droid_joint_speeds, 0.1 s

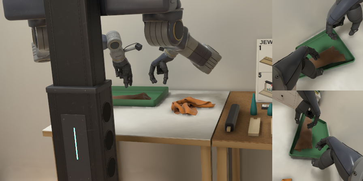R joints 15 65 -57 54 76 -72 -42, 607 -29 882, -5 1 -100, 36 93 -1, 44, tips 15 18 124, 23 77 125, 6 76 125, -10 40 66, -21 39 60. L joints 34 73 -89 97 43 -80 75, 532 103 883, -7 -7 -99, -98 -17 9, 38, tips 15 -20 124, 24 -74 125, 6 -74 125, -10 -40 66, -21 -39 59. Torso joints 549. Base. Camera -1115 -544 1281, 91 34 -24, 33 -94 -7

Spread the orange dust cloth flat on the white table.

[-0.08, 0.15, 0.09, -0.44, 0.30, -0.30, -0.96, 0.54, 0.000, 0.000, 0.000, 0.000, 0.000, 0.000, 0.000, 0.000, 0.000, 0.000, 0.000, 0.000, 0.000, 0.000, 0.000, -0.84, 0.02, 0.02, -0.12, -0.22, -0.55, 0.77, 0.60, 0.000, 0.000, 0.000, 0.000, 0.000, 0.000, 0.000, 0.000, 0.000, 0.000, 0.000, 0.000, 0.000, 0.000, 0.000, -0.005, 0.000, 0.000, 0.00]
